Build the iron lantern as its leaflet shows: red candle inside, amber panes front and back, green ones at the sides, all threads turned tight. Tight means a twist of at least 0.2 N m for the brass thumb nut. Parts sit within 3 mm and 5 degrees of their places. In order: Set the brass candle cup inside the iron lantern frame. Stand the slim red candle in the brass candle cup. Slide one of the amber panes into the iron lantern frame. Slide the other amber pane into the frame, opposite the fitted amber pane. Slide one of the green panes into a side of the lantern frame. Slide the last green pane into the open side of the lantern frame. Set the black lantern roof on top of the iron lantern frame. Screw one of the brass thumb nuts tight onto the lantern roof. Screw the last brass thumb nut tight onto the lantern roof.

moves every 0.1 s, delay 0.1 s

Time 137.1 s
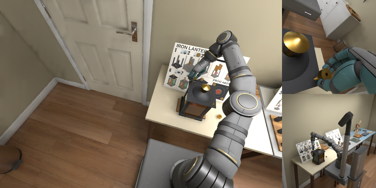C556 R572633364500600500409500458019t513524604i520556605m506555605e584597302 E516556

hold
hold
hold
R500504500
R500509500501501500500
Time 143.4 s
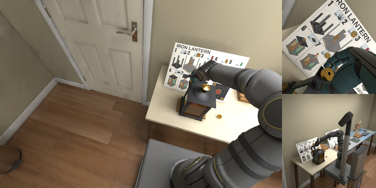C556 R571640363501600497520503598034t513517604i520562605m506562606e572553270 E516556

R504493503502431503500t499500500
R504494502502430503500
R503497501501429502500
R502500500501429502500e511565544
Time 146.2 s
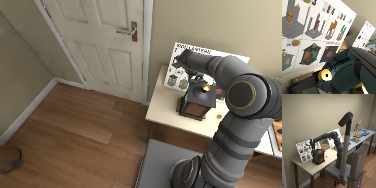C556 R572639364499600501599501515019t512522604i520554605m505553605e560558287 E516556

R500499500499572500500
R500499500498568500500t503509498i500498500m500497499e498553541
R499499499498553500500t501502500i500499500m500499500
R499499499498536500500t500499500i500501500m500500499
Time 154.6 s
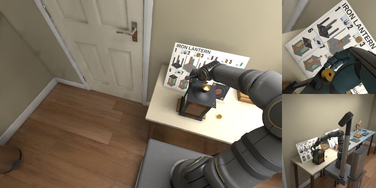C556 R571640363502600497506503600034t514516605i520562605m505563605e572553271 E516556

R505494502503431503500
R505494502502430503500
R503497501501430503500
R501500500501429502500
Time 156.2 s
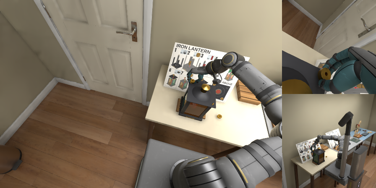C556 R572639364502600500427502569017t511524604i520555605m505553604e603587273 E516556

R498501499501571501500t504513496i499493498m500496499
R498501499501570500500t504511497i498494499m500497499
R499500499501568500500t504509498i499496499m500498499e398440516
R500497500502567500500t506509498
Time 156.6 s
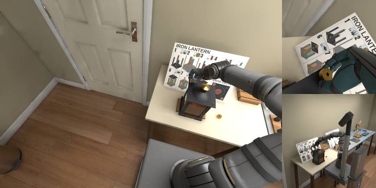C556 R572640364501600497498503600018t510524604i520555605m505554604e584560269 E516556

R500496501503568500500t506510498i499495499m500495499
R502496501502570499500t505512497i498494498m500493498
R501496501502571498500t504513497i498493498
R501497501501572497500t503512497
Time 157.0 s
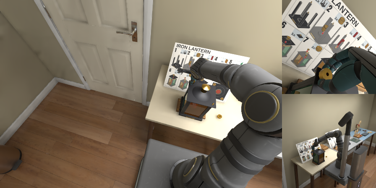C556 R572639364498600498568502574019t513524604i520555605m505555605e562551275 E516556

R501497501500572498500e495527546
R501498501499572498500t502512497i499495499m500496499
R500498500499572499500t502511497
R500498500499572499500t503510497i500497499m500497499
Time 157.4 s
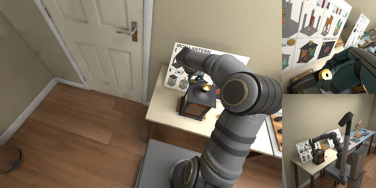C556 R572639364499600500600501503019t512523605i520554605m505554605e559558288 E516556

R500498500499571499500t503508498m500497499
R500498500499566499500t502505499i500498500m500498500
R500498499499551499500t500501500i499499500m500499500
R500499499499534500500t500499500i499500500m500500499
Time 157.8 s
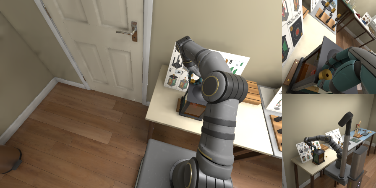C556 R572639364499600500573501432020t512523605i520555605m505556606e557573302 E516556

R500499499499518500500t500498500i499501500m500501499
Rt500498500i500502500
Rt501498500i500503500m500502500
Rt501495500i500506500m500506500
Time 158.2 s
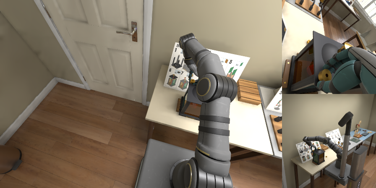C556 R572639364500600500556500417024t512521605i519557606m505557605e557580307 E516556

Rm500505500
Rt500497500
R500500500500499500500
R500499500500492500500e504494496
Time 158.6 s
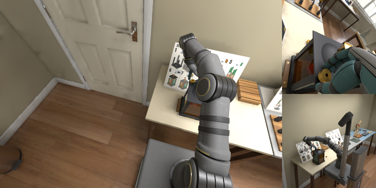C556 R572639364500600500556500417033t512517605i519562606m505562605e557580307 E516556

R500499500501481500500
R501499500501463500500
R501499500500447500500
R500499499500436500500
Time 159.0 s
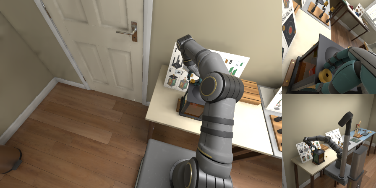C556 R572639364500600500575500434034t512516605i519562606m505562605e558576304 E516556

R500499499500431500500
R500499499500430500500
R500500499500430500500e507464452
R500500499499430500500
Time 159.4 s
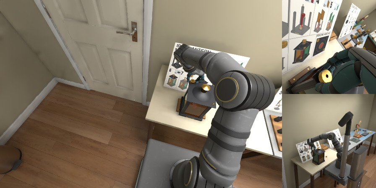C556 R572639364500600500600500504034t512516605i519562606m505562605e558561292 E516556

R500500498500430500500
R499500498500429500500
R499501498500430501500
R500501499500432501500e533499474
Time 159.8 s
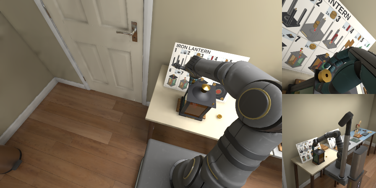C556 R572639364500600499574501567034t512516605i519562606m505562605e560552277 E516556

R501501501500434500500
R502499502501434501500
R503496503502432502500
R505495503503431503500i501500500
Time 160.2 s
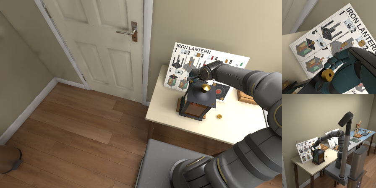C556 R571640363502600496498504600034t514516605i519563606m505562605e575554270 E516556

R505495503503430503500
R504496501502430503500
R502499500501430502500e522571538
R501500500500429502500
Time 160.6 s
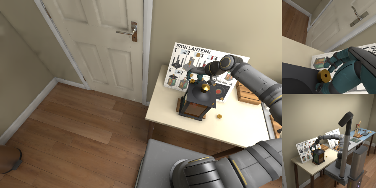C556 R572638364502600500428502569034t512516605i520562606m505562605e601579270 E516556

R500501500500429501500t500503500i500497500m500498500
R499501499500429501500t500506500i500494500m500495500
R499501499500434501500t500506500i500494500
R499500499499469500500t500506500i500494500m500495500
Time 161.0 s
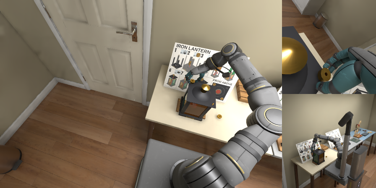C556 R572639364501600501400501507029t513518605i520560606m505560605e598595287 E516556

R499500500499512500500t500502499i499498499m500499500e508500490
R500499499500547499500t501510497i499495498m500497498
R501498499500564500500t502517494i499492497m500494497
R500498499500570500500t503520493i498489497m499492497
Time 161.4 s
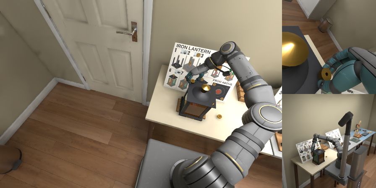C556 R572639364501600500400501506020t512524604i520556605m505556604e597596290 E516556

R499498499500572501500t504523491i498487496m499490496e513458443
R499498499501572501500
R498498500501571501500i498486496m500492497
R498500500501571501500t504521493i498487496m500494498
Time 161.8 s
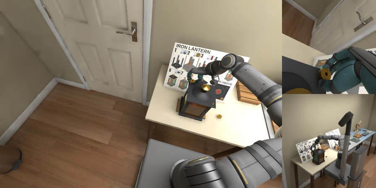C556 R572639364502600499435502576017t511525604i520555605m505553603e602584271 E516556

R498501499501571500500t504519494i498489497m500495499
R498501499501569500500t505516495i498491498m500496499
R499499500501567500500t507512497i499494499m501498500
R500497501502567500500t505509498i499495499
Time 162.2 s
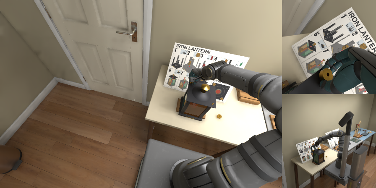C556 R572640364501600497508503600017t508525603i520554605m504555604e580557270 E516556

R501497501502569499500t505508498m501497499e453494521
R501497502502571498500
R501497502502572498500
R500498502501572498500t504510498i498493498m500496499
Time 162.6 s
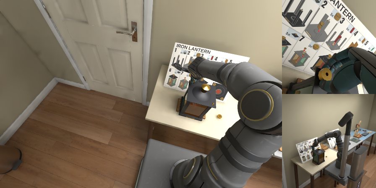C556 R572639364498600499575502566019t509524604i521555605m505555604e560552276 E516556

R500498502500572498500t504512497
R500498501499572498500
R500498501499572499500i499495499e496542549
R500499501499571499500t505512497
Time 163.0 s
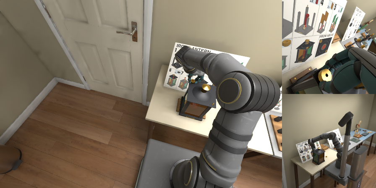C556 R572639364499600501600501492019t508523604i520554605m505554604e558560290 E516556

R500499500499571499500t505510498i499496499m500497499
R500499500498559499500t502505499i500498499m500499499
R500499500498543500500t500499500i500500499m500499500
R500498500499525500500i500501500m500501500
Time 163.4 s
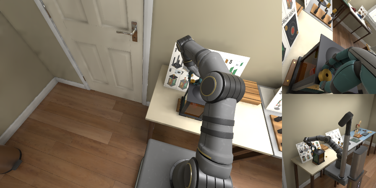C556 R572639364500600501568501427019t507524604i520555605m505556605e557574303 E516556

Rt501498500i500502500m500501500
Rt501498500i500502500m500502500
Rt501496500i500504500m500504500
Rt502495500i500505500m500505500
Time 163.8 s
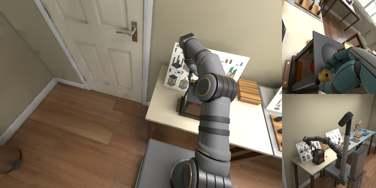C556 R572639364500600500556500417024t508521604i520557605m505558605e557580307 E516556

Rt504496500
Ri500503500
R500500500500494500500
R500500500500486500500
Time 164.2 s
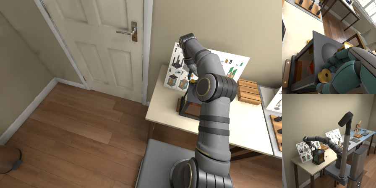C556 R572639364500600500556500417033t511517604i520561605m505562605e557580307 E516556

R500500500500468500500t501500501e501475485
R501499500500451500500
R501499500500438500500
R501499499500433500500
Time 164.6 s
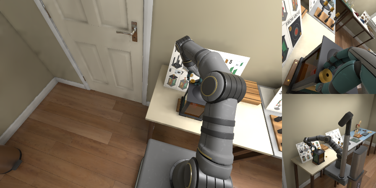C556 R572639364500600500577500436034t512516605i520562605m505562605e557573303 E516556

R500499499499431500500
R499500498499430500500e506462453
R500500499500429500500
R499500499500429500500
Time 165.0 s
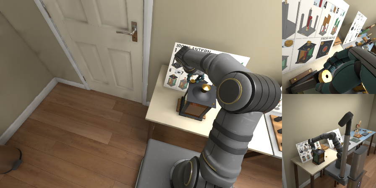C556 R572639364500600500600500508033t512517605i520562605m505562605e558559289 E516556

R499500499500430500500
R499500498500430500500
R500501499500432501500e526495472
R501501500500435501500
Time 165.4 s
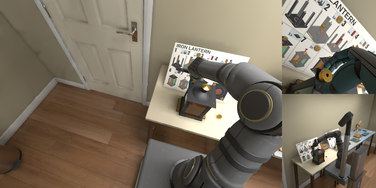C556 R572639364500600498556501583033t512517605i520562605m505562605e560551276 E516556

R502501501501436501500
R502498502502435501500
R504496502502432502500e603574485
R505496503503431503500t497499500
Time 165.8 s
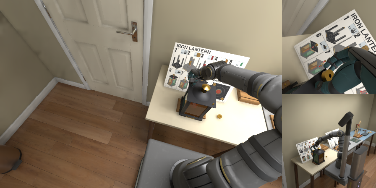C556 R571640364502600497486503599032t515517605i520562605m505562605e579556270 E516556

R505496502502430503500
R504497501501430503500
R502500500501429502500
R500501500500429502500
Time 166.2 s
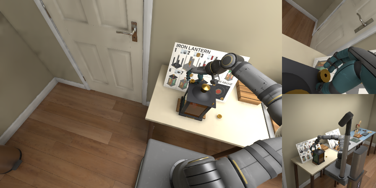C556 R572638364502600500427502568033t512517605i520562605m505562605e602583272 E516556

R500501499500429501500t500506500i500495500m500496500
R499501499500429501500
R499500499499453501500i500495500m500495500
R499500500499495500500t500504500i500495500m500495500e496504506
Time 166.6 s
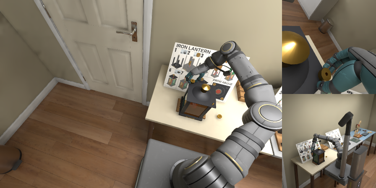C556 R572639364500600501401500486025t512521605i520558605m505559605e596595290 E516556

R500499500499535499500t501503499i500499500m500499500
R501499499500559499500t501514496i499494498m500496498
R500499499500568500500t503522492i498490496m500492496e531472438
R499499499501571501500t503523491i498488496m500490496
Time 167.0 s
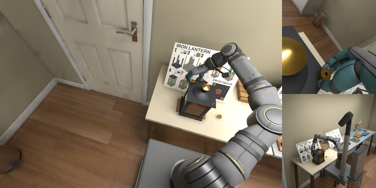C556 R572639364502600500402502518019t512525604i520556605m505556604e598594287 E516556

R499499499501572501500t504522492i498487496
R498499499501571501500t504521492
R498500499501571501500t505520493i498489497m499493498
R498501499501571501500t506518494i498492498m499495498
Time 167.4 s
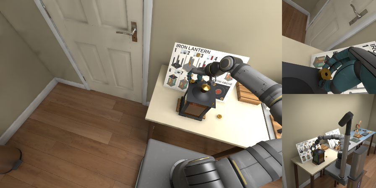C556 R572639364502600499445502583017t510525604i521554605m506554604e601579270 E516556

R498501500501569500500t506516495i498494498m500496499e402425509
R499500500501567500500t507513496i499495499m500497499
R499498501502565500500t507511497i499495499m500497499
R500497501502567500500t508512497
